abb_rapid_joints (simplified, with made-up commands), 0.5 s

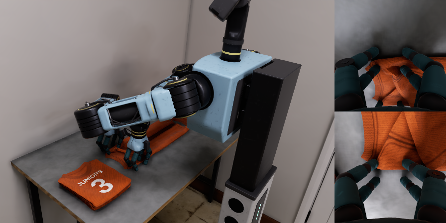R joints 69 -12 -105 80 -109 77 7, 310 141 18, 0 -1 -100, 0 -100 1, 38, tips 18 -27 131, 19 27 131, -19 27 131, -19 -27 131. L joints 65 36 -88 91 -111 77 -33, 470 141 17, 0 0 -100, 0 -100 0, 38, tips 18 27 131, 19 -27 131, -19 -27 131, -19 27 131. Torso joints 730. Base. Camera -325 861 747, 52 -73 -45, -79 -61 8
T_ROB_R: MoveAbsJ [69.4,-11.9,-105.2,79.7,-108.6,76.7,6.6], v10, fine, tool0;
T_ROB_R: g_MoveTo 38.3;
T_ROB_R: Set_thumb [18.4,-27.3,130.6];
T_ROB_R: Set_index [18.6,27.2,131.0];
T_ROB_R: Set_middle [-18.6,26.9,131.0];
T_ROB_R: Set_ring [-18.6,-27.3,130.9];
T_ROB_L: MoveAbsJ [64.6,35.6,-88.5,90.7,-111.4,77.2,-32.8], v10, fine, tool0;
T_ROB_L: g_MoveTo 38.5;
T_ROB_L: Set_thumb [18.3,27.5,131.2];
T_ROB_L: Set_index [18.6,-27.2,131.5];
T_ROB_L: Set_middle [-18.6,-26.8,131.3];
T_ROB_L: Set_ring [-18.6,27.1,130.8];
Set_torso [730.2];
Set_base [0.0,0.0,0.0];

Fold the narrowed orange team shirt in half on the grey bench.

T_ROB_R: MoveAbsJ [69.1,-12.2,-105.4,79.1,-108.7,76.5,6.4], v10, fine, tool0;
T_ROB_R: g_MoveTo 0.4;
T_ROB_R: Set_thumb [18.5,-12.1,128.2];
T_ROB_R: Set_index [18.6,7.1,126.2];
T_ROB_R: Set_middle [-18.6,6.1,126.0];
T_ROB_R: Set_ring [-18.6,-6.5,125.9];
T_ROB_L: MoveAbsJ [64.3,35.6,-88.5,90.3,-111.4,76.8,-33.1], v10, fine, tool0;
T_ROB_L: g_MoveTo 33.4;
T_ROB_L: Set_thumb [18.3,24.7,131.8];
T_ROB_L: Set_index [18.6,-25.1,131.7];
T_ROB_L: Set_middle [-18.6,-25.6,131.5];
T_ROB_L: Set_ring [-18.6,24.6,131.4];
Set_base [0.0,-0.1,0.0];
